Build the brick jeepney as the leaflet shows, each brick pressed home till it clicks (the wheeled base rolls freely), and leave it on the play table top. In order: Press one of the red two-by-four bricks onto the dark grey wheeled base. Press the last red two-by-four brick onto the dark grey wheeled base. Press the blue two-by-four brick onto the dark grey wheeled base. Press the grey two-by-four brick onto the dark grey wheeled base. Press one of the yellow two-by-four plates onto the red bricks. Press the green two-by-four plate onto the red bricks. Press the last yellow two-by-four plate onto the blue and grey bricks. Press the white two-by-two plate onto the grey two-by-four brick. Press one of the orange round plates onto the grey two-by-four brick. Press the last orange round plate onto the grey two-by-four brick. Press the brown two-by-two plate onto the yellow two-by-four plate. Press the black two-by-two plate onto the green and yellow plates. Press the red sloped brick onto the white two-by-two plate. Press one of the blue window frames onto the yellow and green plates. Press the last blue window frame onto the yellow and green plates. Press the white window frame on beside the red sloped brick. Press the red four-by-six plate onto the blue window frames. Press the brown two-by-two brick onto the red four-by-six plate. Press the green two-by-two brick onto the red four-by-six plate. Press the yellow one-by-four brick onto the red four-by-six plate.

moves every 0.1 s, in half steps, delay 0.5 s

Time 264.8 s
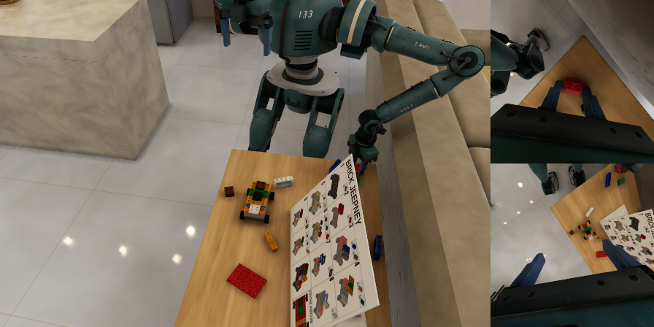C545 R496607467500600499587499451110e457566530 L591729473498600501535501406039e651628477

L494480497
L486458494500498500500
L466440489500494500500
L446432480500492500500
L431438473500488500500
L419446470500484500500
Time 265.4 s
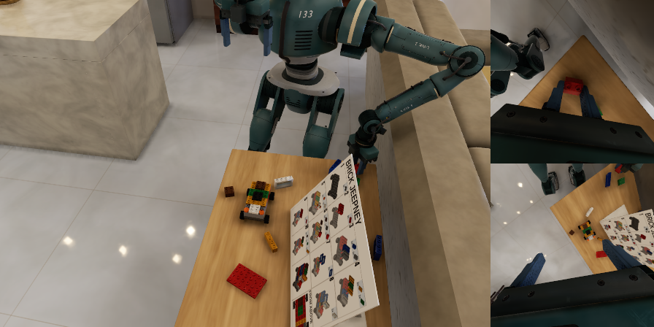C545 R496607467500600499587499451110e457566530 L591729473498600501535501406030e651627478

L412456466500478500500e441524435
L411464462500474500500
L411470459500472500500
L411476459500470500500
L408482456500466500500
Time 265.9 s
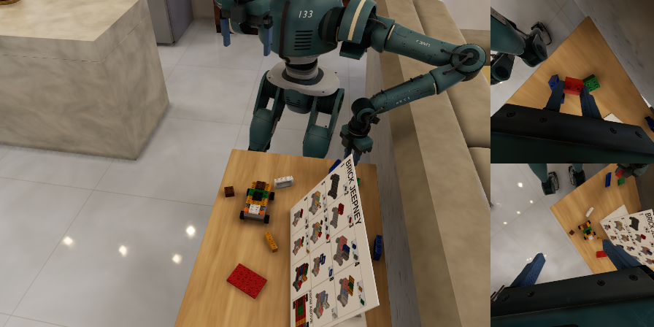C545 R496607467500600499587499451110e457566530 L578713468498600500542501409030e646630471

L408486453501466501500
L409488452500466503500
L411492451499466501500
L412496449499466501500
L414498445499468501500
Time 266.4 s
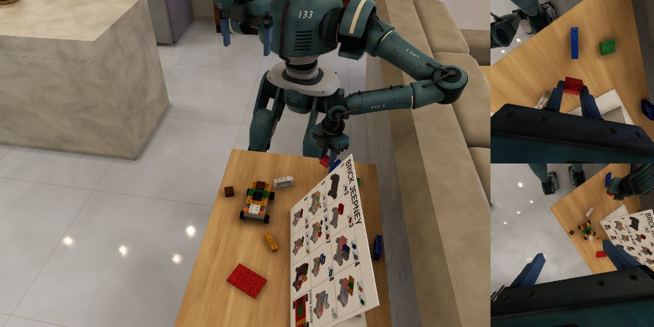C545 R496607467500600499587499451110e457566530 L553704457499600500564501423030e625635455

L415502444499470501500e412506486
L415508441499470499500e408502490
L418514441499474499500e409504497
L421518441499480501500e411508504
L428524442497484503500e414510510
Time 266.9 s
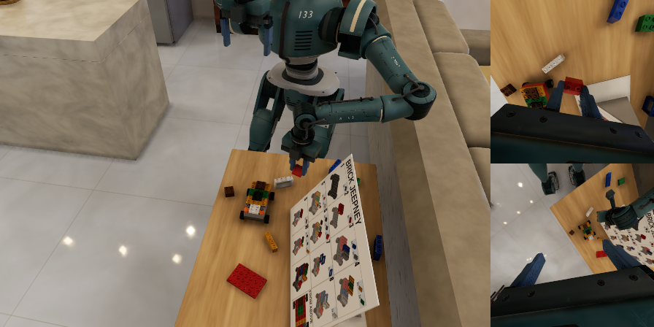C545 R496607467500600499587499451110e457566530 L529702443499600501586501448030e602639447

L435532446499488501500e415510517
L453532462499492501500
L475526477497496500500
L491516489
hold
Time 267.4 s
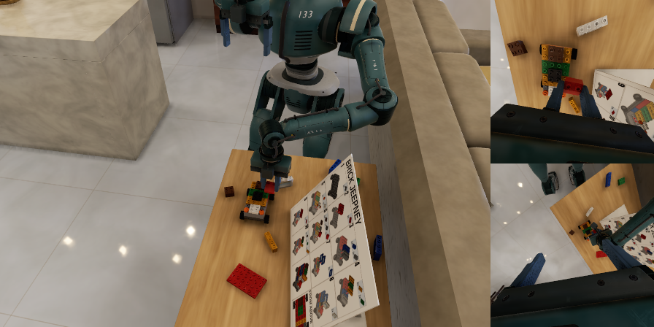C545 R496607467500600499587499451110e457566530 L506705426499600500596501471030e576641446

hold
hold
hold
hold
hold
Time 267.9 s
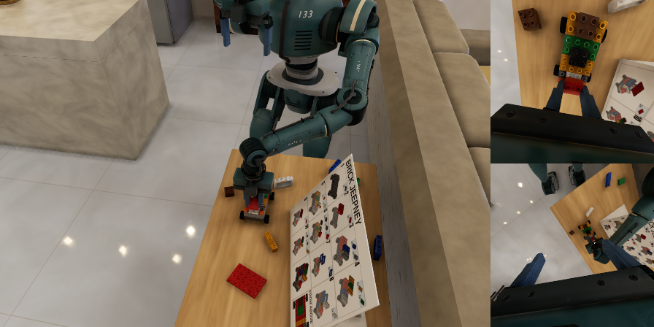C545 R496607467500600499587499451110e457566530 L497711419499600499597501476030e565643449

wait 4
L499502504
L499504507
L500508506
L500510503
L501510501
L501508499
L501508499
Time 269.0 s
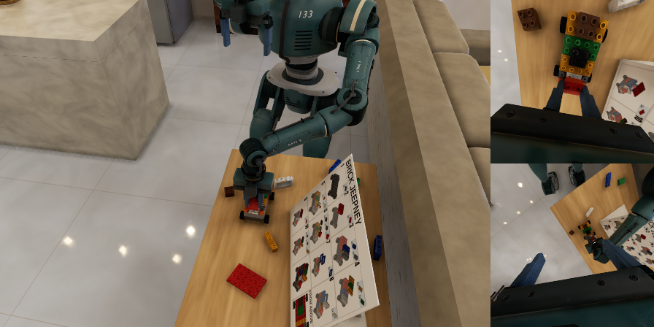C545 R496607467500600499587499451110e457566530 L497712420499600499597501476030e566643449

L501508499
L503512500
L501516501
L504524501
L504528501
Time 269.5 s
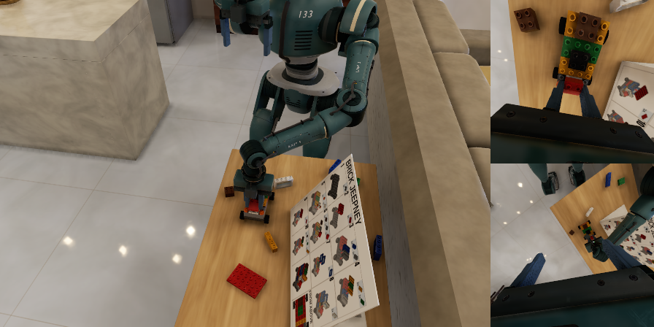C545 R496607467500600499587499451110e457566530 L498714420499600499597501476030e566644449

L504524501
hold
L503514500
L500504500
L500500500
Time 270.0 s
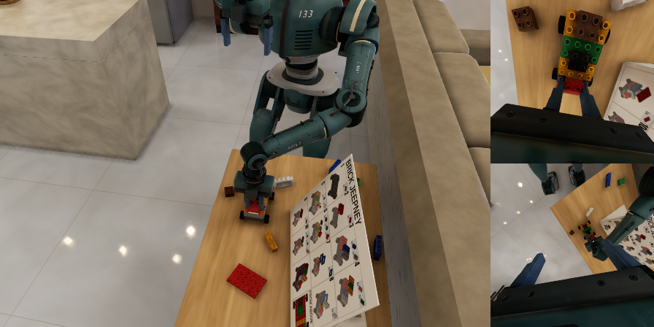C545 R496607467500600499587499451110e457566530 L498715420499600499597501476030e565645450

hold
hold
hold
L500500500503500500510
L500500500503500500508
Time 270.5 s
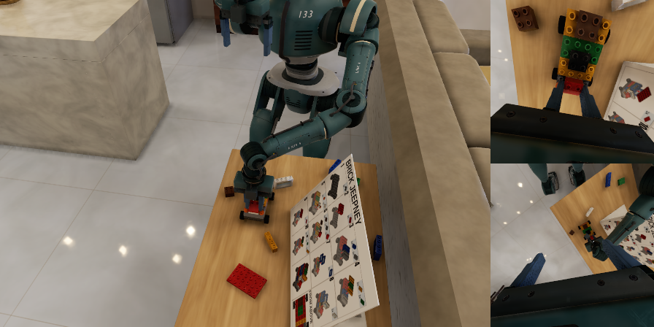C545 R496607467500600499587499451110e457566530 L498715420499600499597501476030e566645450

hold
hold
hold
hold
L504478504
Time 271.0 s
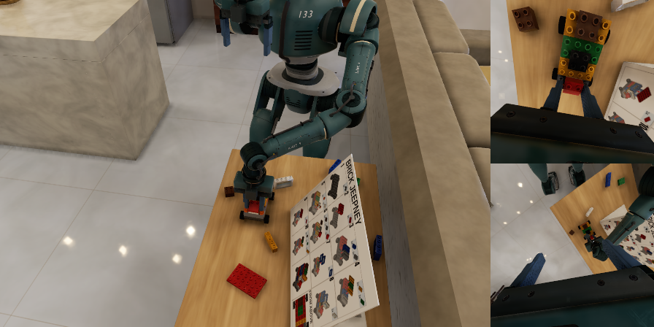C545 R496607467500600499587499451110e457566530 L498715420499600500597501476038e565645450

L509456511500498500539
L523448528500490500500
L540452548500480500500e565480480
L551466562500470500500
L558484569500464500500
L561498572501462499500
L564504572501462499500
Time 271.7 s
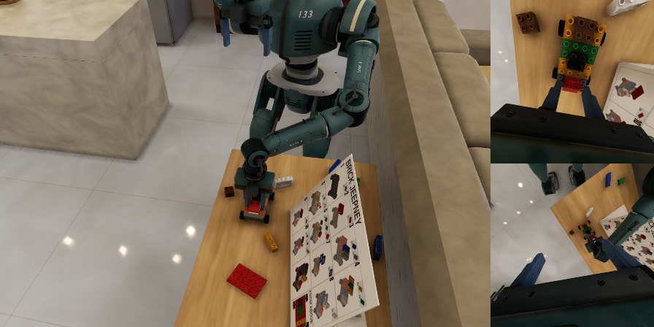C545 R496607467500600499587499451110e457566530 L499709422499600500597501477045e571643448

L567508569503462500500
L571510562503462500500e571504508
L575510555501462499500
L581512549500462500500
L585512537500462500500
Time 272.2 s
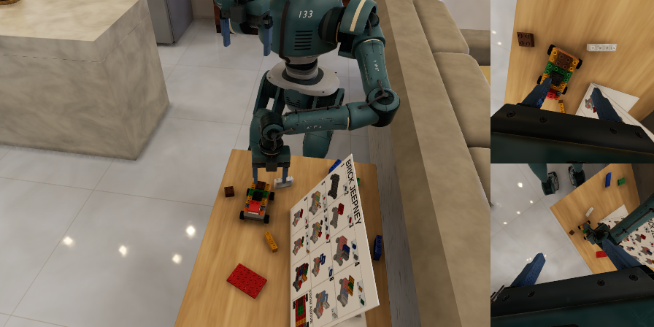C545 R496607467500600499587499451110e457566530 L514703440499600500600501507077e591643446

L588514528501462499500
L588514520501464499500
L592514513500464500500
L593514506500462500500
L591516500501462499500
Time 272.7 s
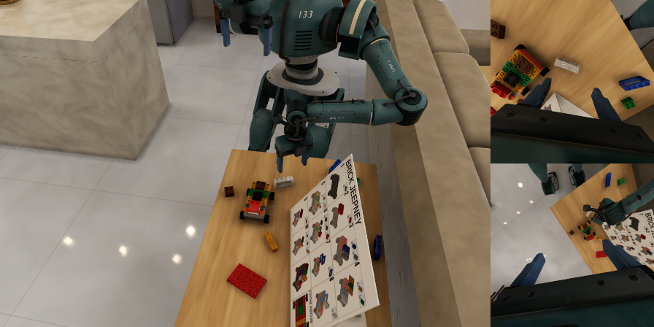C545 R496607467500600499587499451110e457566530 L534706456498600500591502542077e612644451

L592516493501464499500
L590516486500464500500
L589516476500462500500
L585516469500464500500
L578514459500466500500
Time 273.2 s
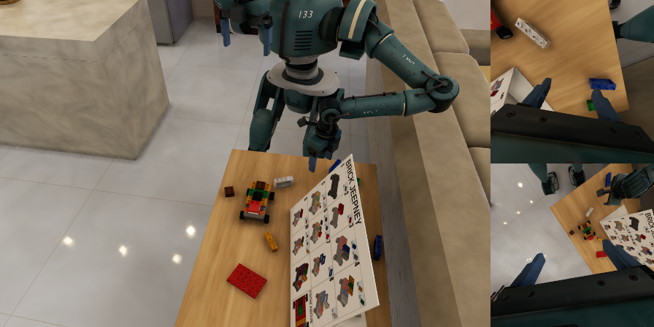C545 R496607467500600499587499451110e457566530 L559709460498600500570501571077e635638462

L564514450500470500500
L549512439500480500500
L534510429500492500500
L515506422
L500504418
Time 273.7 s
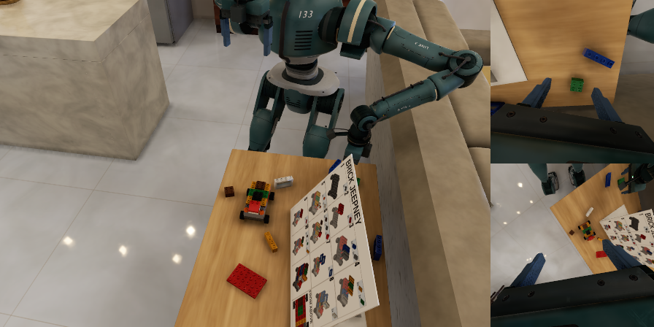C545 R496607467500600499587499451110e457566530 L583714454498600500541501591077e650627476

L489502415e466526463
L486502415e462520459
L484502417e458524460
L484500414e453524459
L486502418e452526463
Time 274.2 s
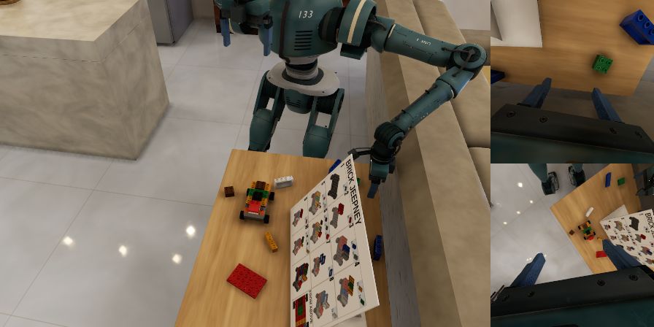C545 R496607467500600499587499451110e457566530 L593716436498600500530501596077e648629473

L484500417e448522462
L486502418e441522463
L486500418e436520465
L490502436
L493502456
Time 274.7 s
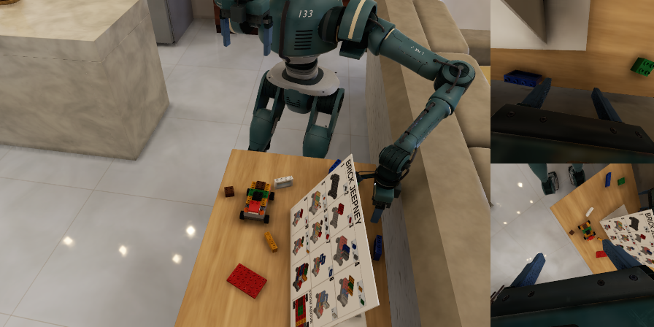C545 R496607467500600499587499451110e457566530 L589717412499600500530501595077e636636462

L497502477
hold
hold
hold
hold
